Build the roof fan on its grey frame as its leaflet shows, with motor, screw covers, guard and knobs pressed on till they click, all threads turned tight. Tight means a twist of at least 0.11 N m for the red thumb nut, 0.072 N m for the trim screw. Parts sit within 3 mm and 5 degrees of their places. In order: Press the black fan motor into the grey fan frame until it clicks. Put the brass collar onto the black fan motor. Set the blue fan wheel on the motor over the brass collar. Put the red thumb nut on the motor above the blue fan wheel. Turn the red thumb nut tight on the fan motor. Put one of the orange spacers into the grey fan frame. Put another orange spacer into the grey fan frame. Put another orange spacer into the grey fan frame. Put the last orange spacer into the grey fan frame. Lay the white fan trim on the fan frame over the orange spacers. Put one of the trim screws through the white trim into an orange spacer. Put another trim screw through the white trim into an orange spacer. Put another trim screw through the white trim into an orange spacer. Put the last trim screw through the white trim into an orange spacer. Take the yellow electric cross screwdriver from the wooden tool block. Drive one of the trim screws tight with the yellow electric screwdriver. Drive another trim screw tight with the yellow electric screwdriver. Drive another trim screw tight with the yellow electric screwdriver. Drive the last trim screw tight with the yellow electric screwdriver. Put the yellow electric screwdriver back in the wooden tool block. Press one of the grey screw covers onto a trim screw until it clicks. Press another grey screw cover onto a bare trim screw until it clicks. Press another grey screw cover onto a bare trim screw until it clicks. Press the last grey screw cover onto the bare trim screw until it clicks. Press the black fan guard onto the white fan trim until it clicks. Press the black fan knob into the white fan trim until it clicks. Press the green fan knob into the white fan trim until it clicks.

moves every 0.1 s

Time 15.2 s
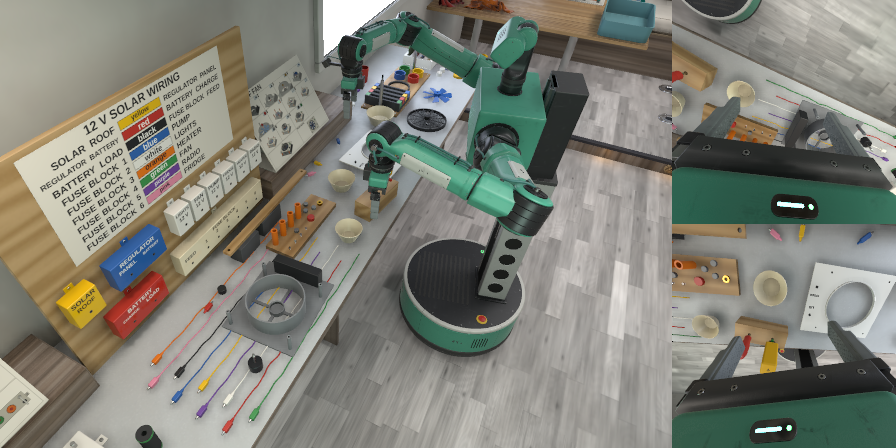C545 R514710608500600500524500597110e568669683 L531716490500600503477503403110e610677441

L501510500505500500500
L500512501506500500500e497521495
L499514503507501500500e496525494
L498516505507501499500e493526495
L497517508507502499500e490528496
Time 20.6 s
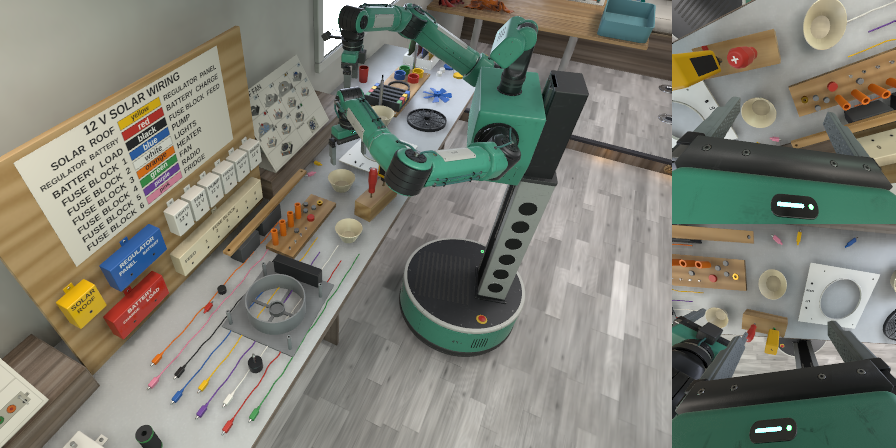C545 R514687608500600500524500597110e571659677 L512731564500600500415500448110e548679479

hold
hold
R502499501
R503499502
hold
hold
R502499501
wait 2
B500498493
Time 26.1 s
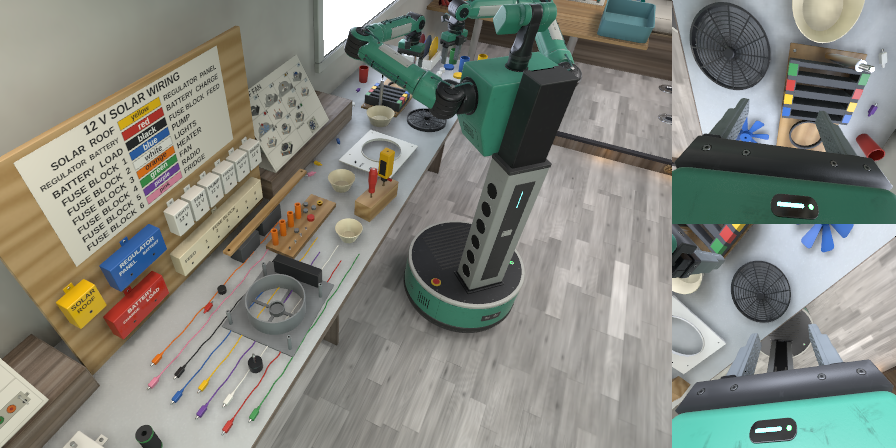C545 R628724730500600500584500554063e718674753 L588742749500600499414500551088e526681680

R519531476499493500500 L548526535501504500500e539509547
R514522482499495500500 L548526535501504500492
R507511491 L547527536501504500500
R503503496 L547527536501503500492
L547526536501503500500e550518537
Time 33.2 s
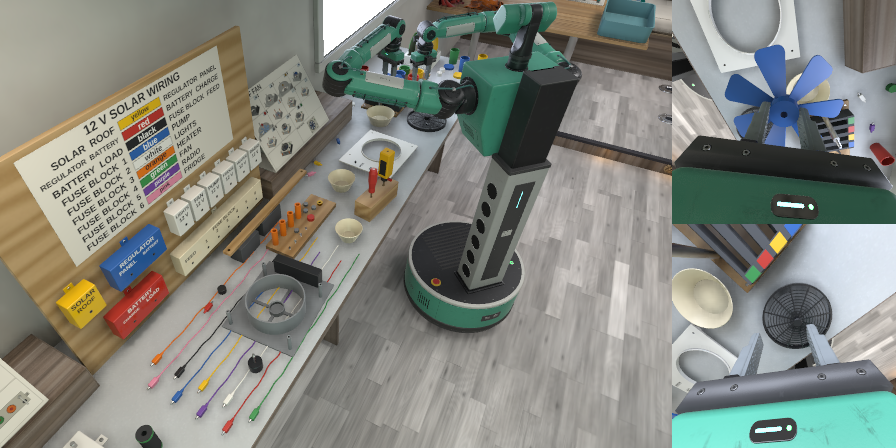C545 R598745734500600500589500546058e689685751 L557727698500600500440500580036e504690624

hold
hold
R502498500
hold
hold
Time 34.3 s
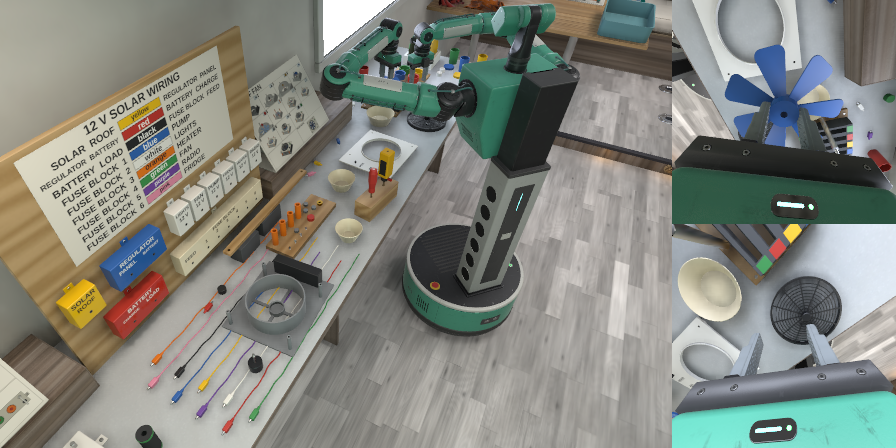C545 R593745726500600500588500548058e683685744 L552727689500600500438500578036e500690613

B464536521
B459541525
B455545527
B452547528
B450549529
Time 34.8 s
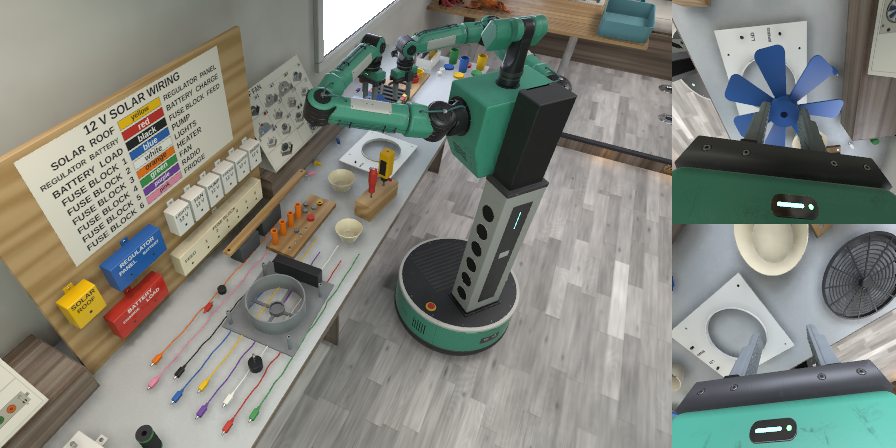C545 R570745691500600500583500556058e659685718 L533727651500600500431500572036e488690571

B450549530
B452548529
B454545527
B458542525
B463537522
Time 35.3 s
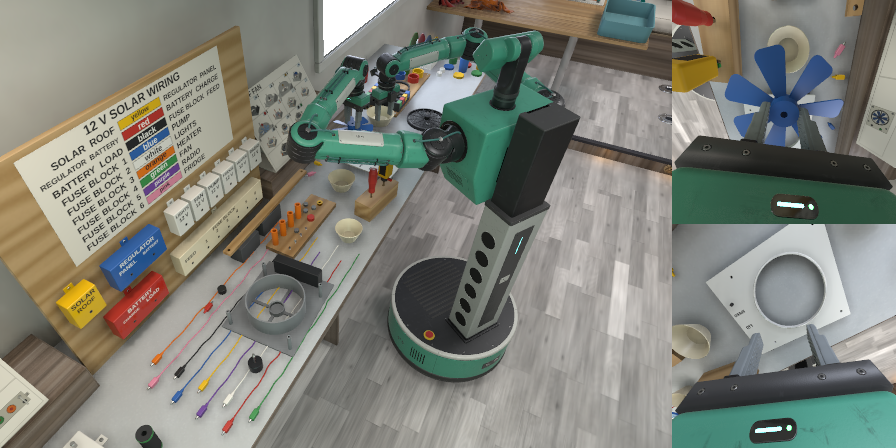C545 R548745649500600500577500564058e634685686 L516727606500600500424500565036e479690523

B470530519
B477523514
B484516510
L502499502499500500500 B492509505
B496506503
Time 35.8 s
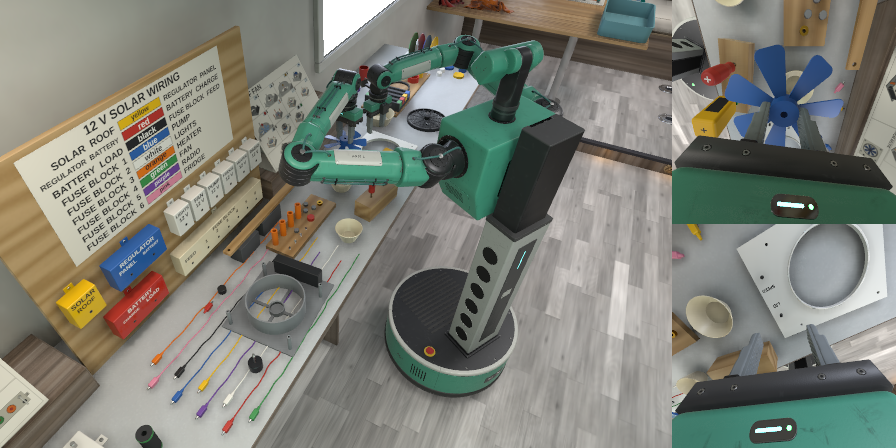C545 R540745630500600500574500567058e624685670 L510727585500600500421500561036e477690501

B495510505
B489519509
L500498494 B484529513
B478538518
B474545522
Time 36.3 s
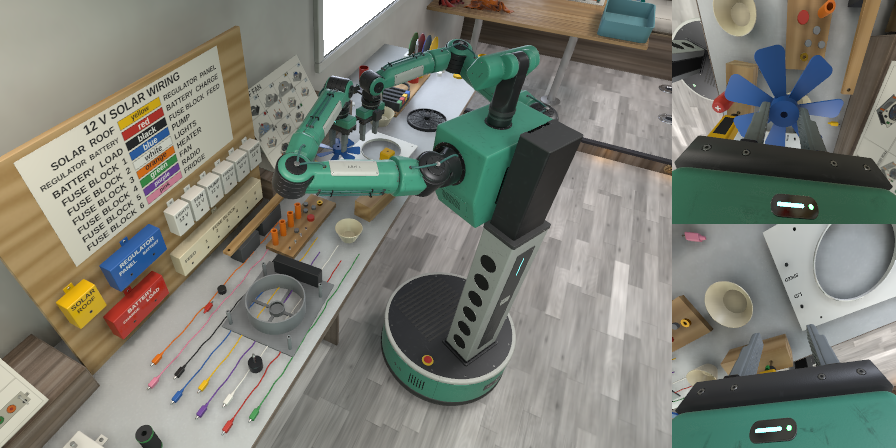C545 R531745615500600500571500570058e613685658 L502727568500600500419500558036e472690482

B470551525
B468556527
B466559528
B465560529
B465560530
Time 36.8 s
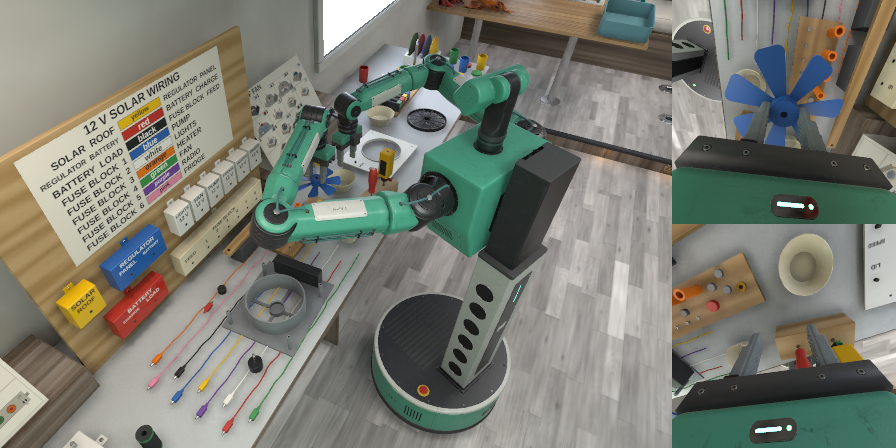C545 R509745574500600500564500577058e586685625 L485727525500600500413500550036e464690436

B466558529
B468555527
B471550524
B475543521
B479535518
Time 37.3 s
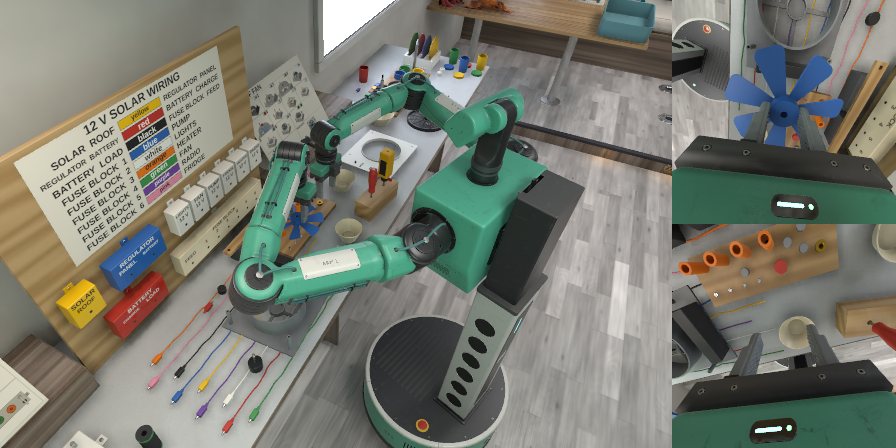C545 R492745533500600501557500583058e565685592 L473727482500600500409500542036e460690393

B484527513
B490518508
B496509504
B498506504
B497513506
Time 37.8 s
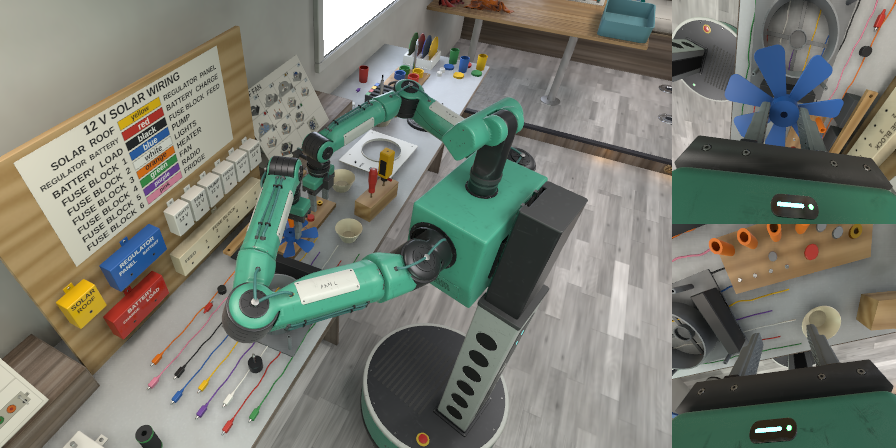C545 R488745521500600500554500584058e559685581 L470727469500600500408500539036e460690379

B494524510
B491534515
B488543519
L500500498501500500500 B486552522
L501499500 B485558525
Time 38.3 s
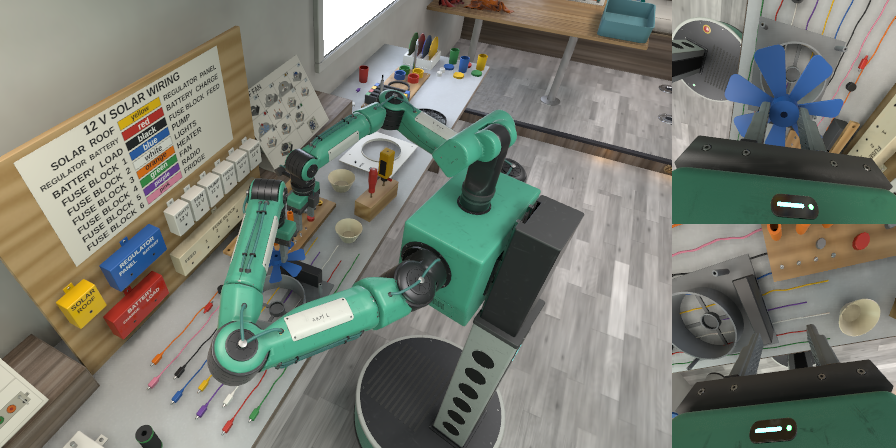C545 R476745497500600500549500587058e543685560 L461727444500600500406500534036e456690353

B483562528
B482565530
B482567530
B482567530
B482564529
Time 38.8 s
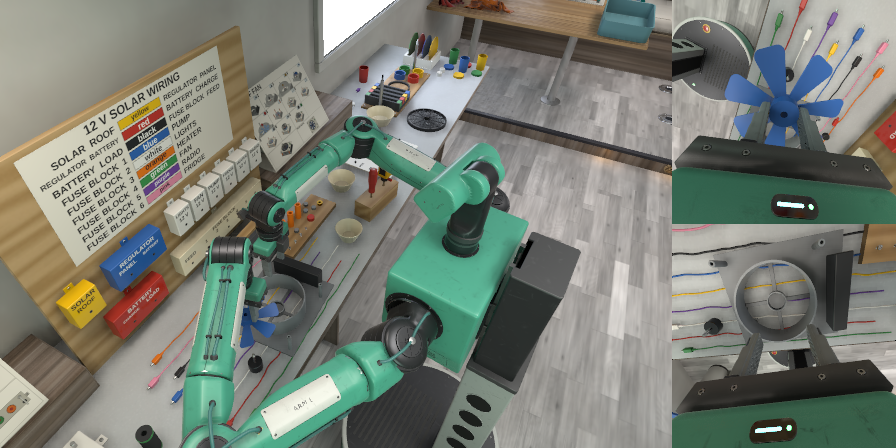C545 R457745451500600500540500592058e517685522 L447727397500600500403500523036e453690307

B483560527
B486554524
B488547520
B490537517
B492528513
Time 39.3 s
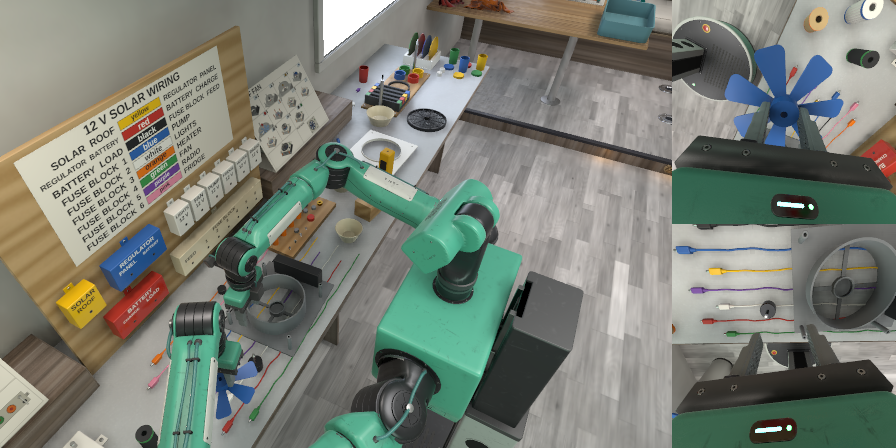C545 R445745415500600500532500595058e500685491 L441727360500600501401500515036e453690271

B496517508
hold
hold
hold
hold
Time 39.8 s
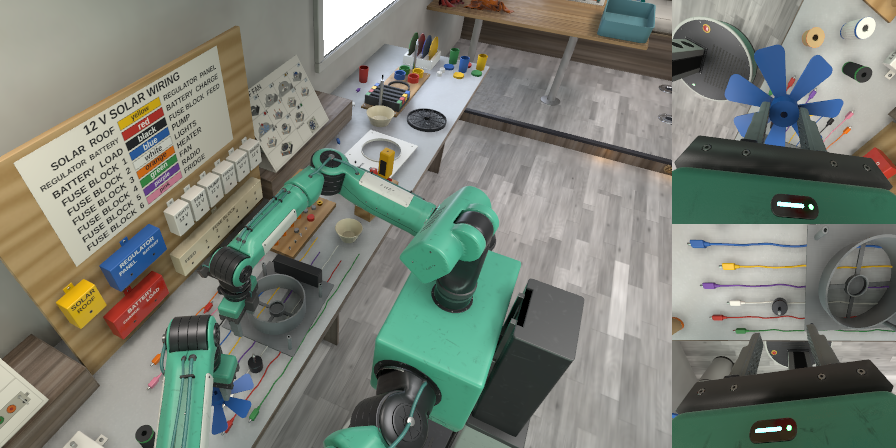C545 R444745410500600500531500595058e497685486 L440727355500600500401500514036e454690265

hold
hold
hold
hold
R505512495 L496499490500506500500
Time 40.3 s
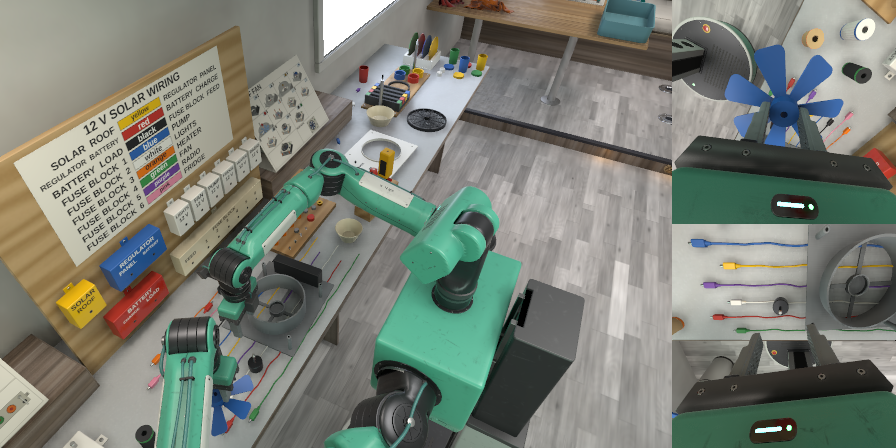C545 R444745409500600500531500595058e497685485 L440727354500600500401500514036e454690264

R507525489 L489499476500513500500
R507538489 L484499466500518500500
R504542494 L483499465500520501500
R503538498e496519498 L486498472500517501500
R502527500 L491498480499512500500
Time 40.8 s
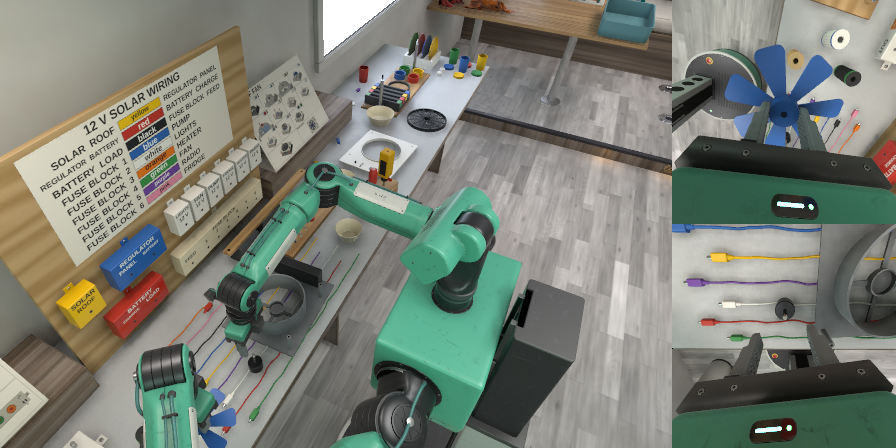C545 R446763405500600500531500595058e494695483 L432727339500600501409500542036e462698255

R502513501 L496498490499506500500
R502504501
L501499500
hold
R501501501
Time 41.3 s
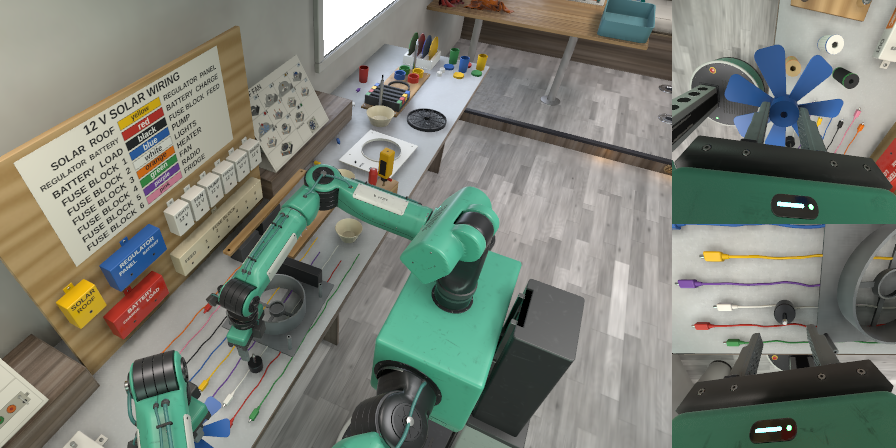C545 R446767405500600500531500595058e494696483 L431727337500600500412500547036e463699254

R501513501
R501526502
R501530502499500500500
R501528501
R501525501
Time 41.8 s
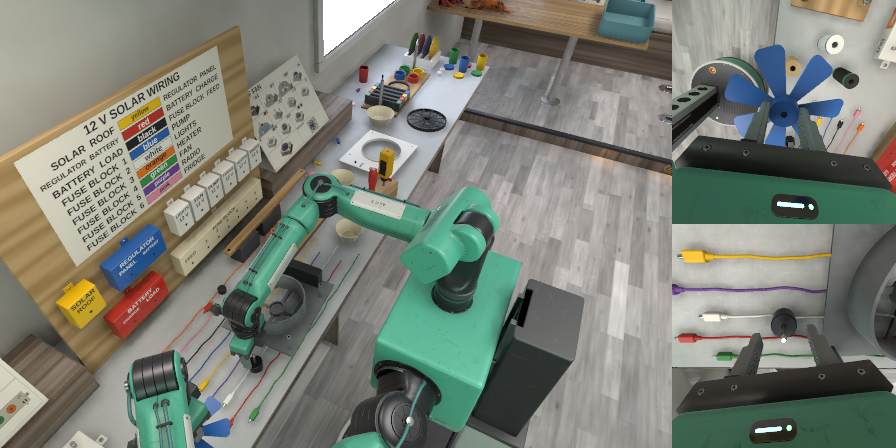C545 R446780406500600500531500595058e493704483 L430727337500600500411500547036e463699254

R502524500e498511496
R501522500
R501519500
R502512500
hold
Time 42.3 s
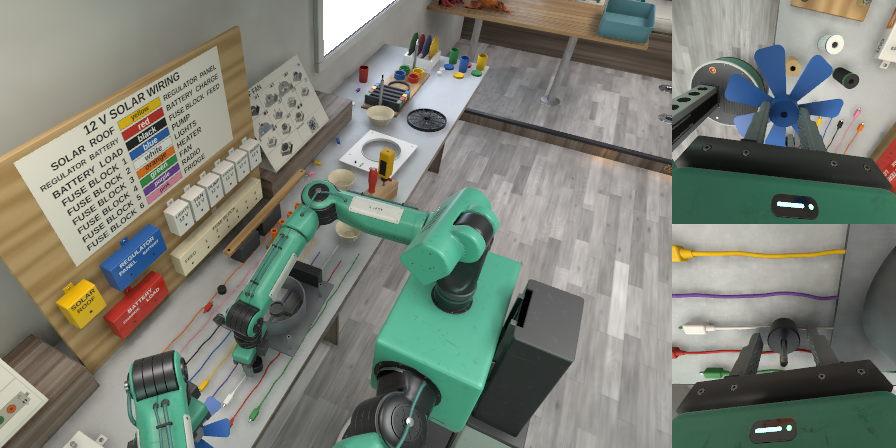C545 R446790406500600500531500595058e493709482 L430727337500600500411500547036e463699254

R501499500
R501498500500500500465
hold
hold
hold
R501499500500500501490
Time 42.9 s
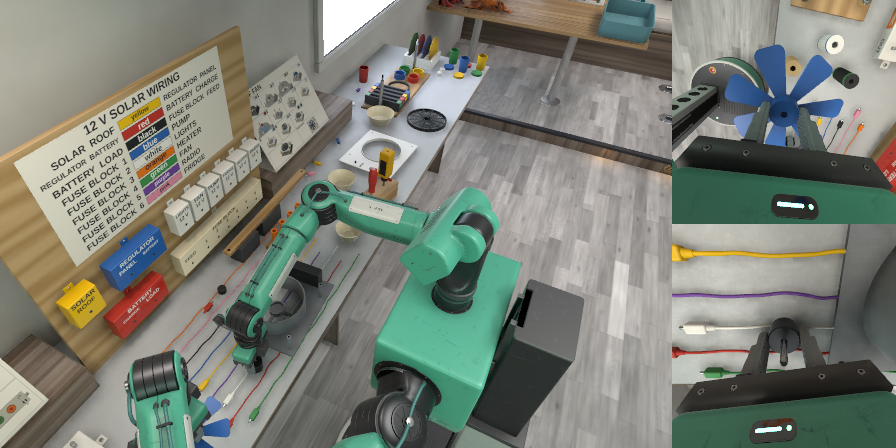C545 R446789406500600500531500595039e493709482 L431727337500600500411500547036e463699254

R501499501500500501490
R501499501500500500490
hold
hold
hold
hold
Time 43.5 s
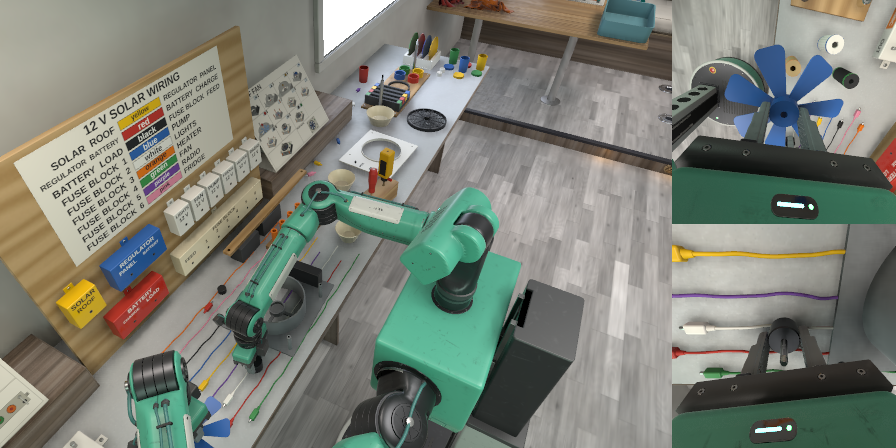C545 R446789406500600500531500595039e493709482 L431727337500600500411500547036e463699254

R501482500
R501464500
R501446502e503470504
R503440505e505467506
R506440519500502500500e511468516
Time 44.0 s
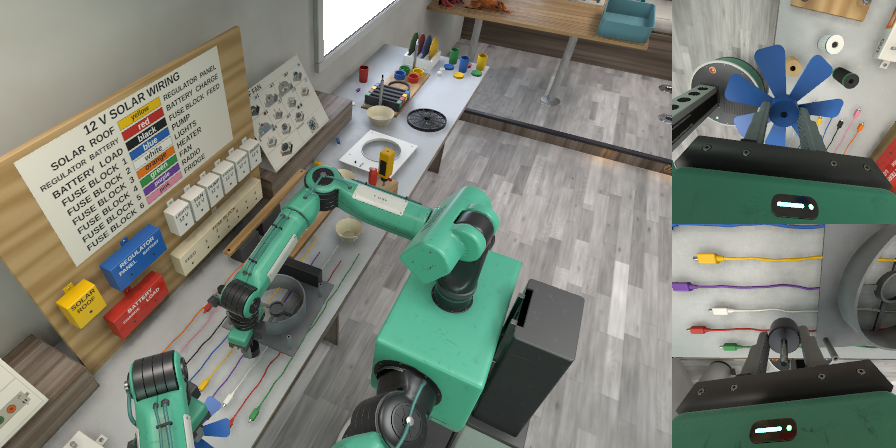C545 R446767407500600500531500595039e494698484 L431727336500600500411500547036e463698254

R509451535500504500500e519474529
R512468552500506500500e526482540
R514485562500507499500
R515495567500507499500
R515501566500507500500
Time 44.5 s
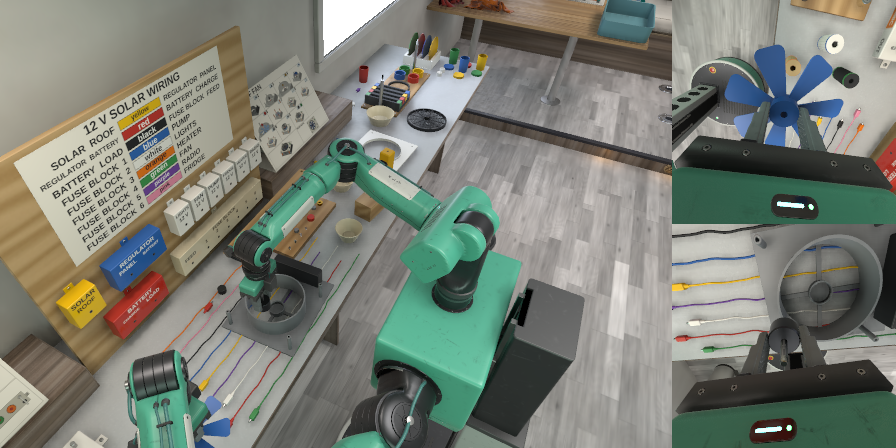C545 R452756436500600499541501591039e509690505 L431727337500600500411500547036e463699254

R514513558500506500500e533507537
R512525547501505500500
R507531528501503500500
R503529510
R501518502
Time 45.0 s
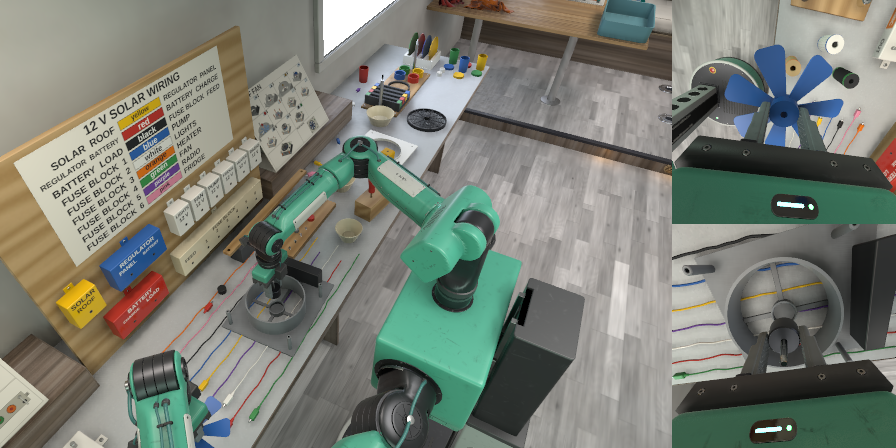C545 R456769452500600500547500588039e520697518 L430727337500600500411500546036e464699254

R501505500
hold
hold
R502512500
R502526500
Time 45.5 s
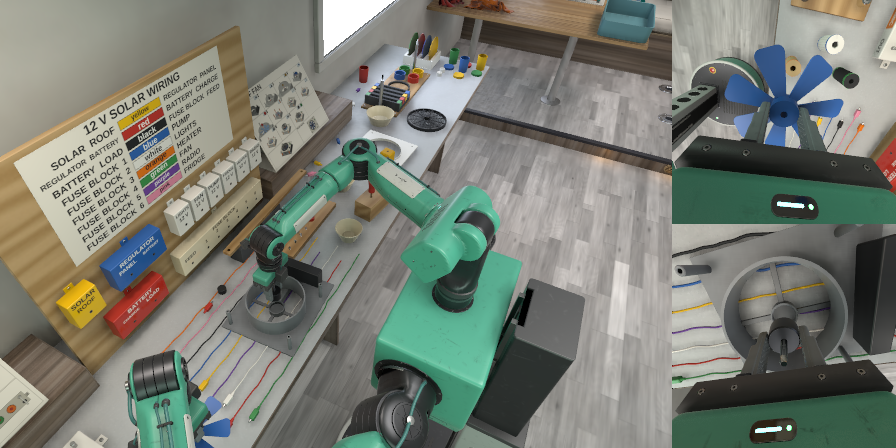C545 R456773452500600500547500588039e520699518 L431727337500600500411500547036e464699254

R502532500e496516498
R502529501e496513497
R502522500 Le499498501
R502515500
R501511500
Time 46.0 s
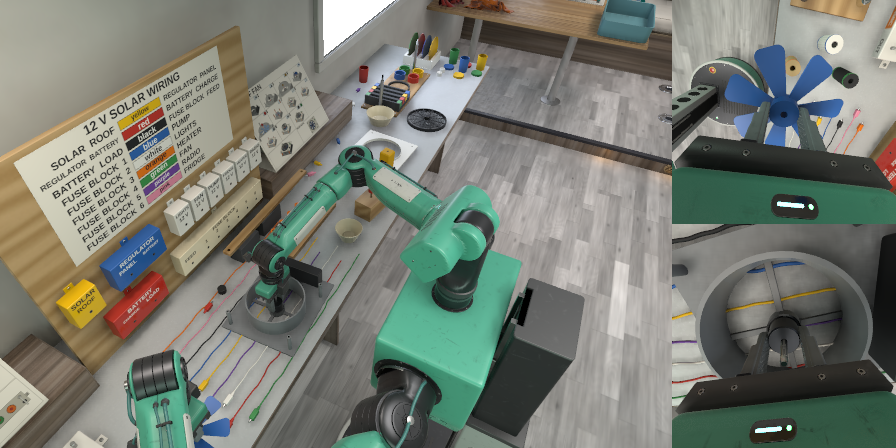C545 R457786452500600500547500588039e518704517 L431727337500600500411500547036e464698254

R501512500
R501510500
R501509500
R502510500
hold
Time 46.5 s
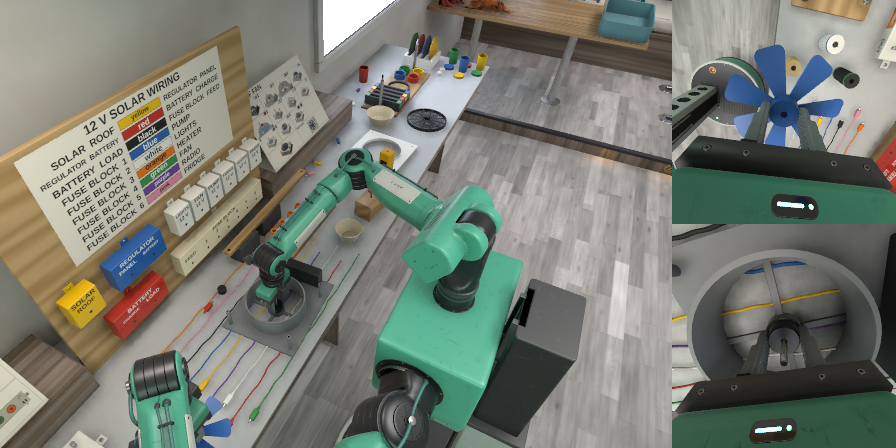C545 R456788452499600500547500588039e518707517 L431727337500600500411500547036e464698254

hold
R502503500
R502498500
R502497500
hold
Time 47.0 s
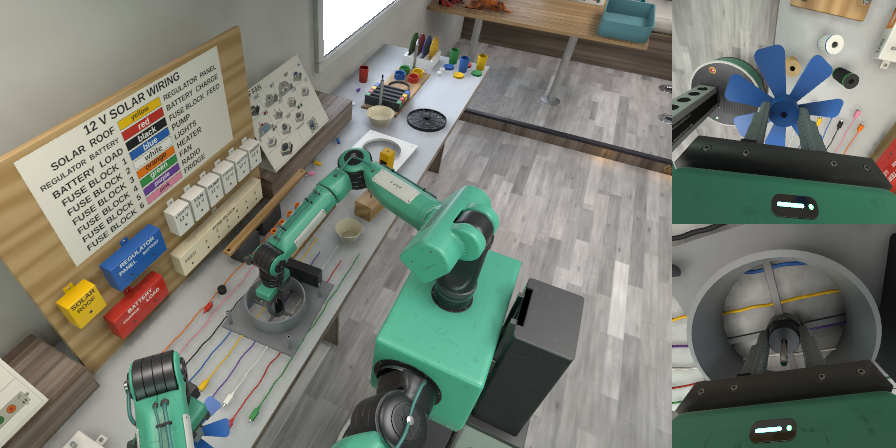C545 R456788452500600500547500588039e518707517 L430727337500600500411500546036e464698254

hold
hold
R501497500499500500504
hold
R501497500500500500519
hold
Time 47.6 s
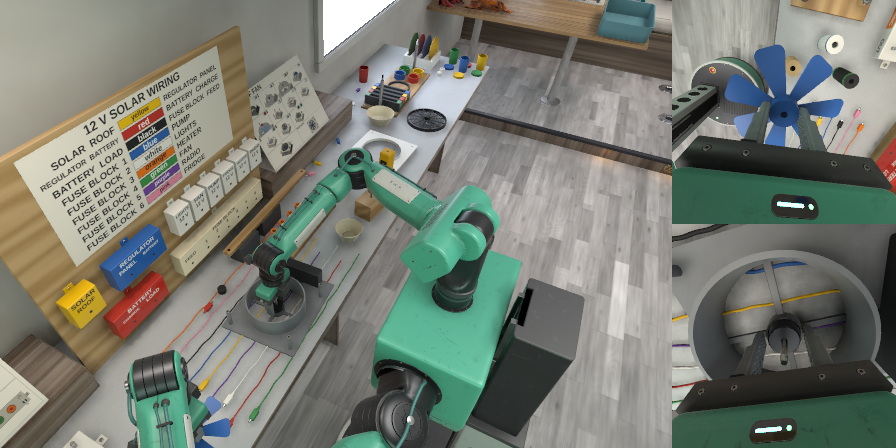C545 R456788452499600500547500588049e518706517 L431727337500600500411500547036e464698254

hold
hold
R502497501
R502483501
R501466500
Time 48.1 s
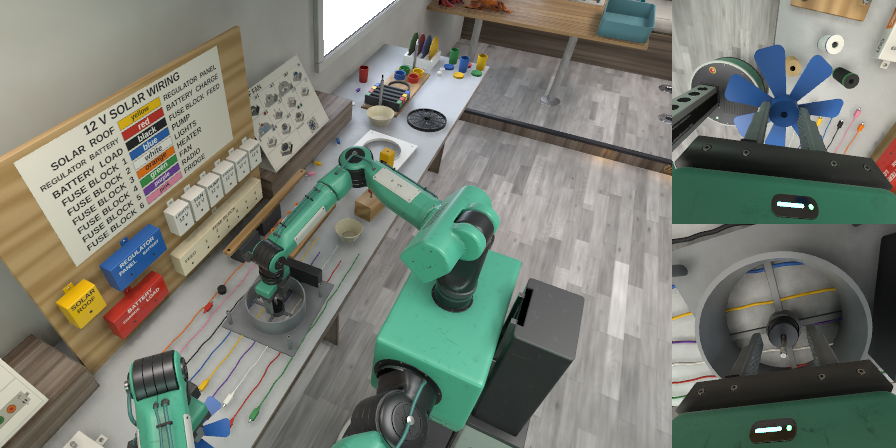C545 R456783452500600500547500588058e518705517 L430727337500600500411500547036e464698254

R501455500
R502453503500501500500
R505458515500506500500e513479508
R508467530500511499496e522482515
R513481548500518500500e534489523
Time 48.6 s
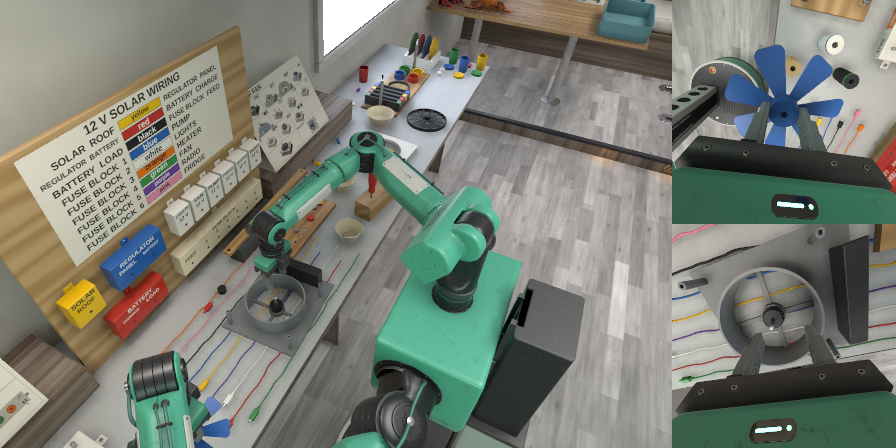C545 R458762460500600500556500583054e525694521 L430727336500600500411500547036e464698254

R517493561500523500497e542499528
R519499568500526500500e545503527
R518499569500527500497e546502524
R518500568500527500500e544503520
R518500568500526500497e542505517
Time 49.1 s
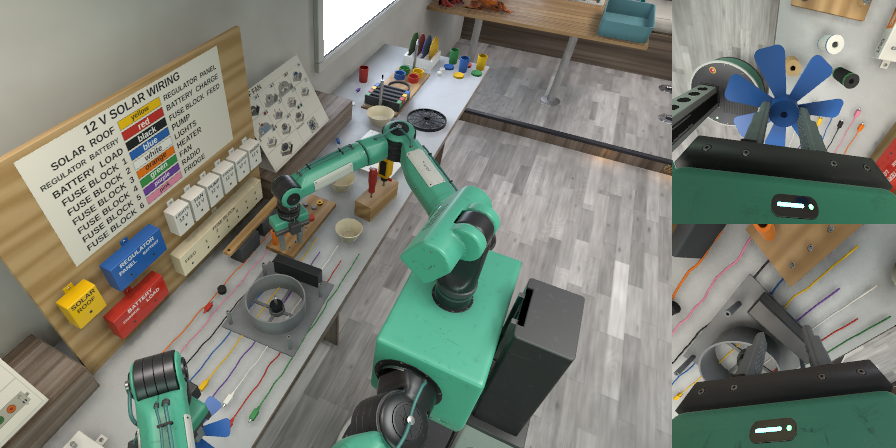C545 R468762495500600499588501548045e549694535 L431727337500600500411500546036e464699254

R518499568500526500500e540505514
R518500569500526499500e536505511
R518500569501526499500e531504508
R518500568501526500494e528503506
R518499568501527500500e524502504
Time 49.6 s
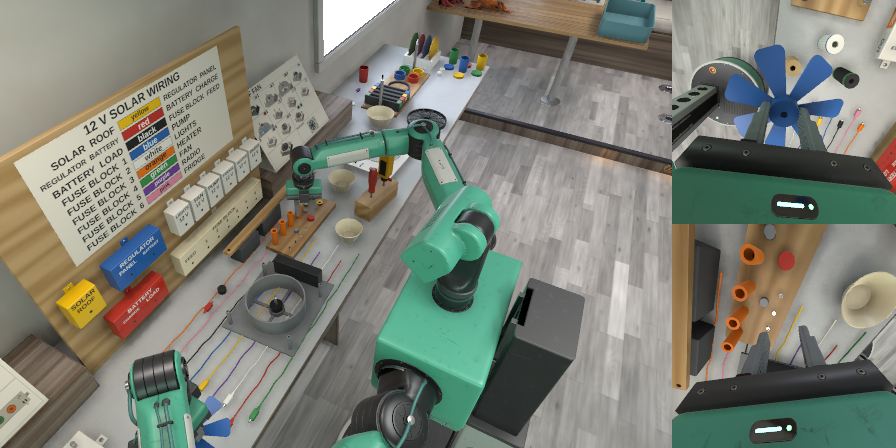C545 R476762528500600499600500507039e568697540 L431727337500600500411500547036e464699254

R518499568500527500500
R517499567500526500500
R517502566501525500496
R516515559501523500500e503505501
R513529547501519500500e496509501
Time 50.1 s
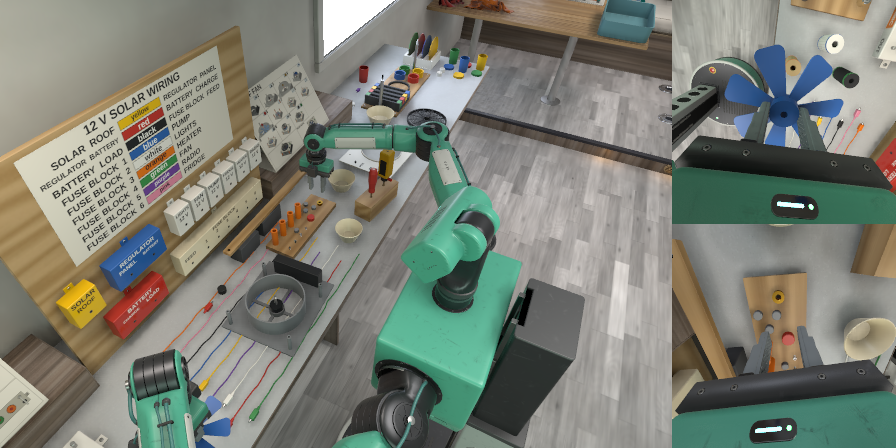C545 R486766565500600499591500458035e576699541 L431727337500600500411500547036e464699254

R507535527501511500500
R503533510
R500519500
R500506498
hold
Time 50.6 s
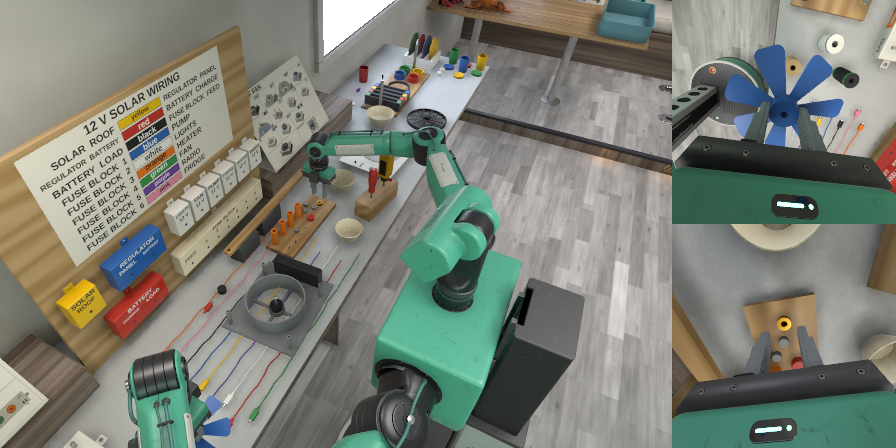C545 R488777570500600500588500452035e575704542 L431727337500600500411500547036e464699254

hold
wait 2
R500500498
hold
R500499499
hold
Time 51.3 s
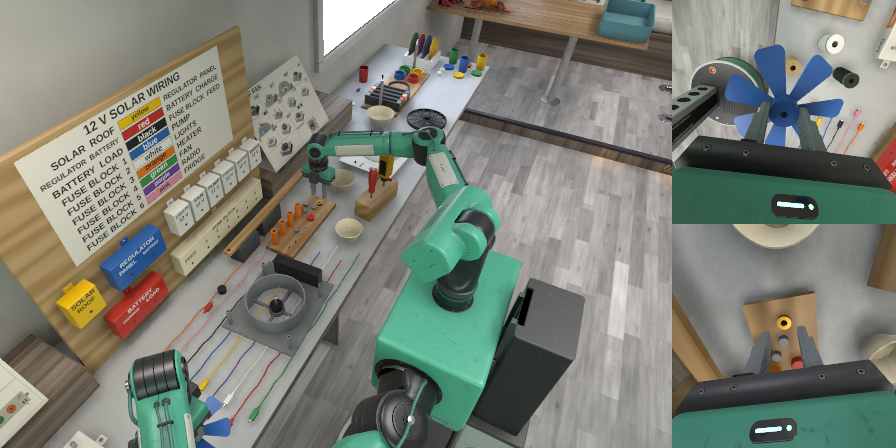C545 R487777569500600500588500453035e574704542 L431727337500600500411500547036e464699254

hold
hold
R501511500
R502523500
R502528500
R502522501
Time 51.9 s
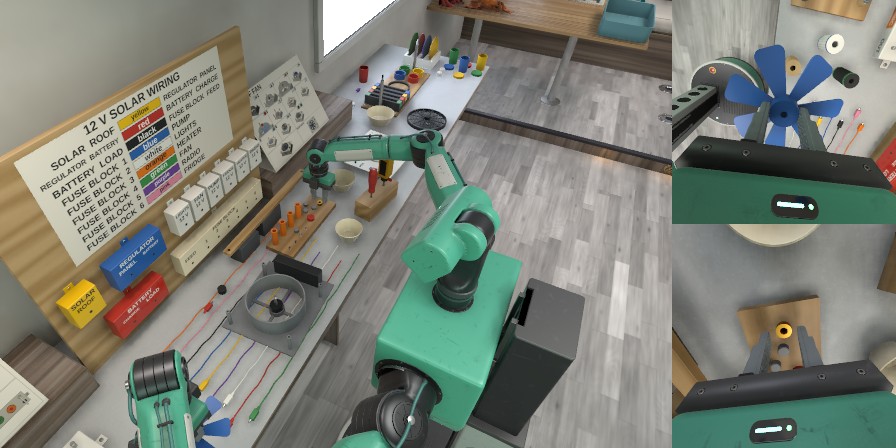C545 R487785569500600500588500453035e573707542 L431727337500600500411500547036e464699254

R501512500
hold
hold
R501500500500500500478
hold
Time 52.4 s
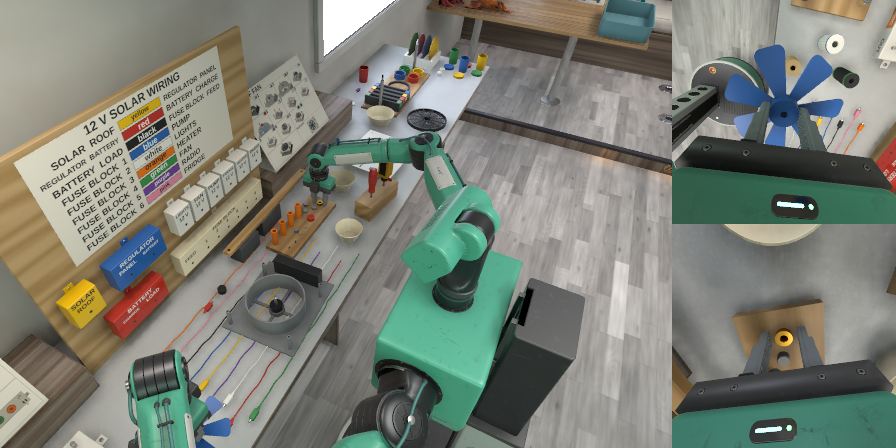C545 R488788570500600500588500453033e573708542 L431727337500600500411500547036e464699254

hold
R501500499
R501500499500500500490
R501500499500500500490
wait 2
R501483500e500491499
R501467500
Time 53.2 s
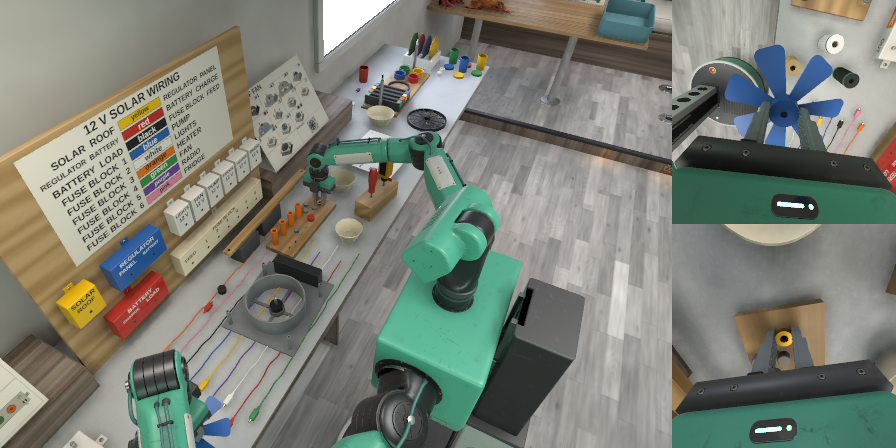C545 R488786570500600500588500453020e573707542 L431727337500600500411500547036e464699254

R501455500
R501455497
R497460486500496500500
R493468471500492500500e499487499
R489480454500488500500e495489499
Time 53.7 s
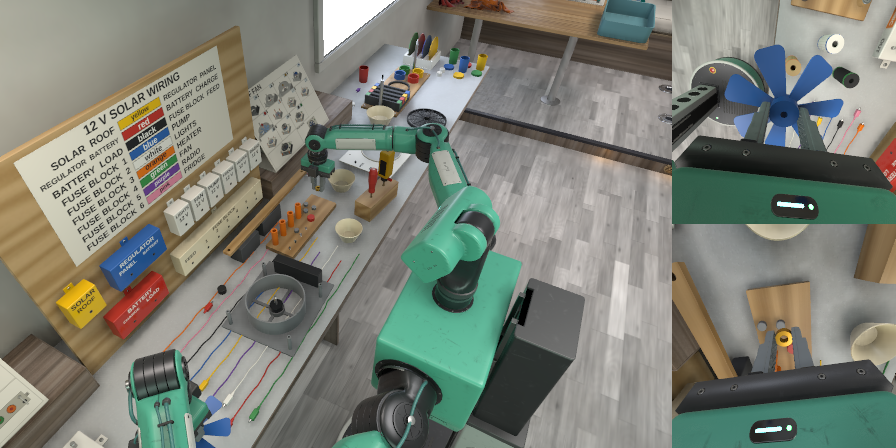C545 R486766564500600500590500457020e576700542 L431727337500600500411500546036e464699254

R486491441499485500500e490494499
R485497434499484499500e485497498
R484497434500484500500e481496497
R485498434500483500500e478496496
R485497434499483500500e474495495
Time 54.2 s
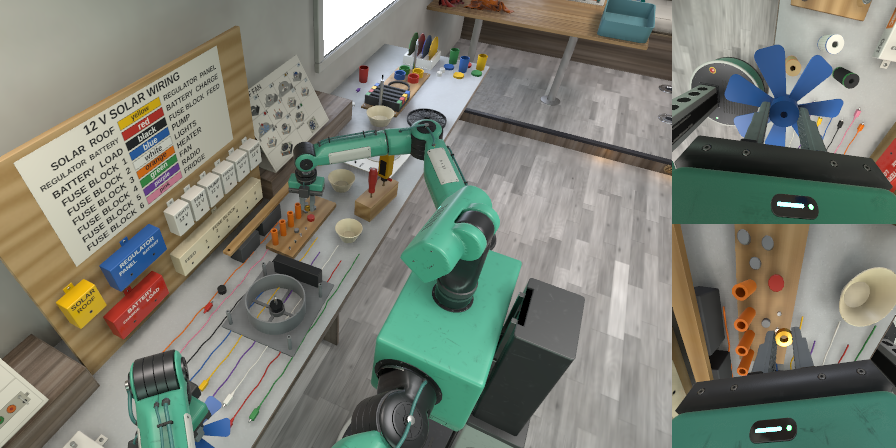C545 R477763532500600501599500485020e569697541 L431727337500600500411500547036e464699254

R485497434499483500500e469495493
R485496435499483500500e467497492
R485497435499483500500e462497489
R485497435499484500500e461495487
R485497434500484501500e459494484
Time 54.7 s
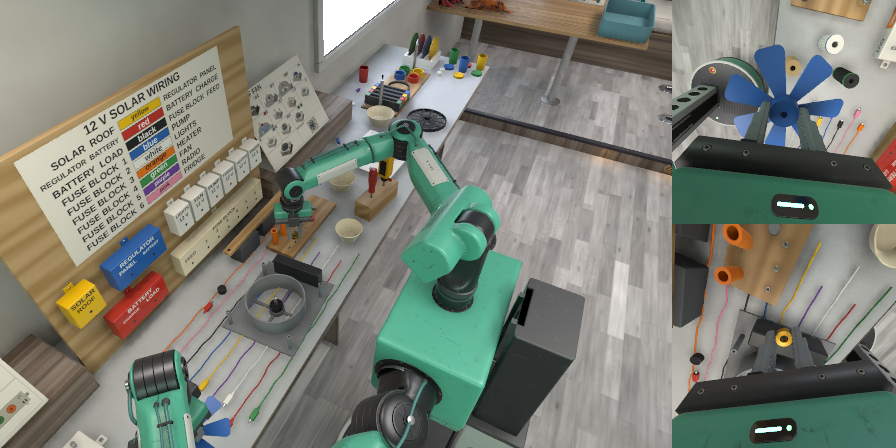C545 R468762498500600500599500515020e552694536 L431727337500600500411500547036e464699254

R485496434500483501500e455496480
R484496435499483500500e454496477
R485497436499484500500
R485498437499484500500
R487501442500485500500
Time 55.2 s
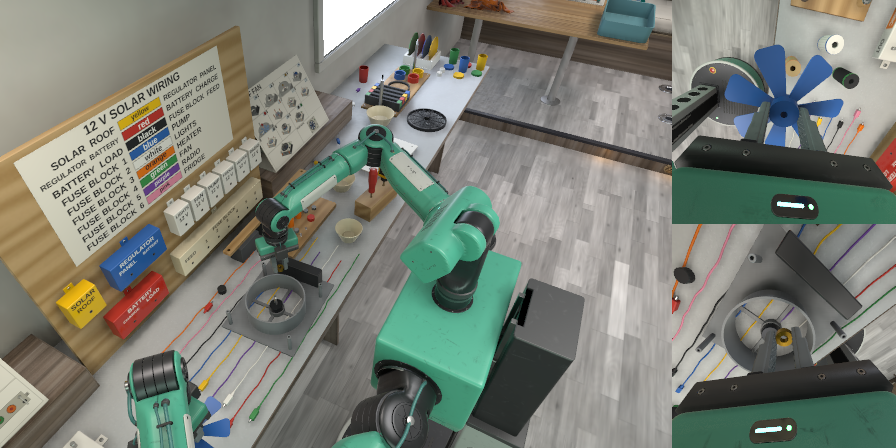C545 R459761464500600500590500544020e529692524 L430727337500600500411500547036e464699254

R492510460500489501500
R497518480e484510489
R500515495e494506496
R501506500499500500500
hold
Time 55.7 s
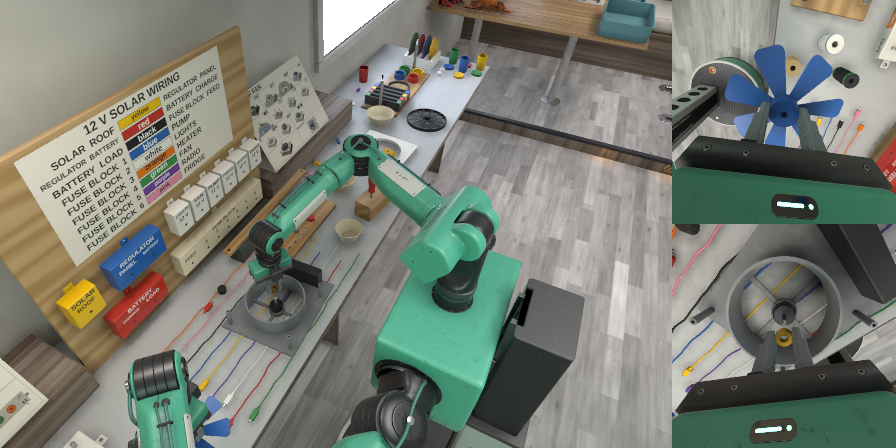C545 R456767452500600500585500552020e520695518 L431727337500600500411500547036e464699254

hold
hold
hold
R502499502
hold
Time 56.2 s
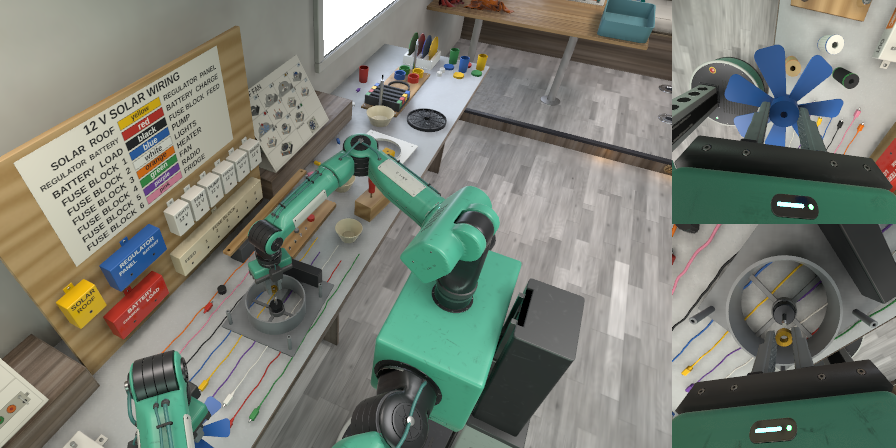C545 R456766452500600500585500552020e520695518 L431727337500600500411500546036e464699254

R502499502
hold
hold
hold
R501511500
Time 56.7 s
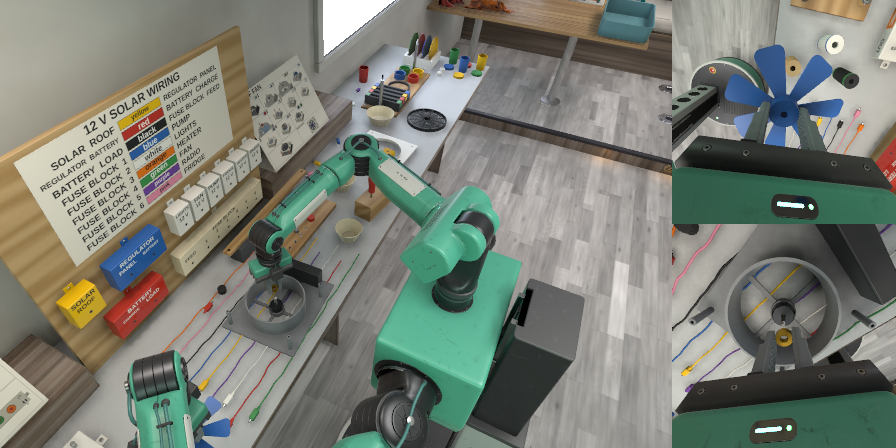C545 R457767453500600500585500552020e521695518 L431727337500600500411500547036e464699254

R501522499
R501523499
R501516500
R501515500
R502517500
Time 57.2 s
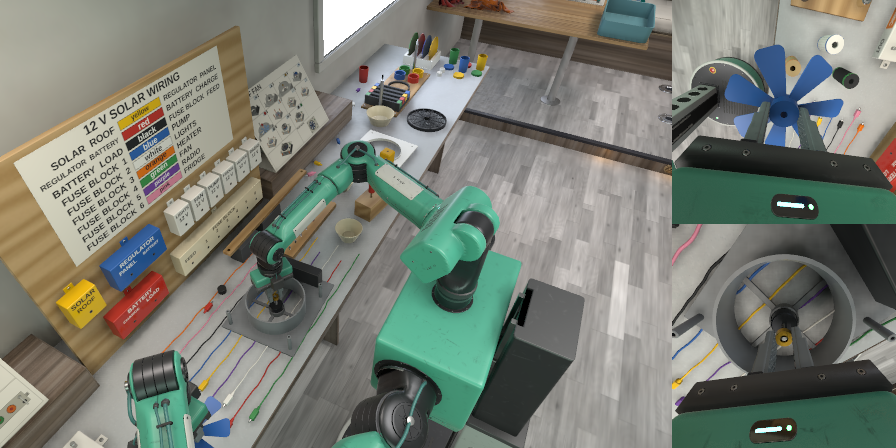C545 R456778452500600500585500552020e519701518 L431727337500600500411500547036e464699254

R502520500
R501520500e496509497
R501513500
hold
hold
